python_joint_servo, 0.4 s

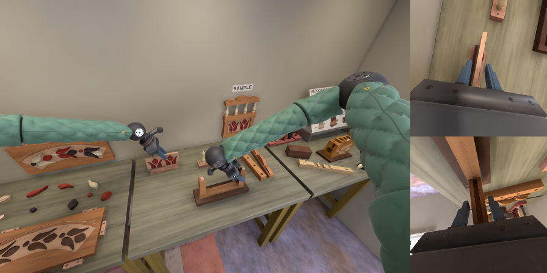R joints 102 36 -128 125 -107 98 -10, 601 -239 102, 10 -63 -77, 99 17 0, 42. L joints 99 44 -120 103 -71 39 -35, 788 136 107, 9 -49 -87, -99 -17 0, 30. Torso joints 707. Camera 152 -10 682, 80 -10 -59, -13 -99 0
right.servo_j([1.779, 0.624, -2.231, 2.178, -1.875, 1.713, -0.167])
right.gripper.move(0.042)
left.servo_j([1.721, 0.774, -2.088, 1.794, -1.242, 0.678, -0.613])
left.gripper.move(0.030)
torso.move(0.707)

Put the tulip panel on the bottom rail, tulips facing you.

right.servo_j([1.814, 0.628, -2.202, 2.200, -1.832, 1.744, -0.162])
left.servo_j([1.715, 0.772, -2.088, 1.792, -1.245, 0.673, -0.612])
left.gripper.move(0.000)
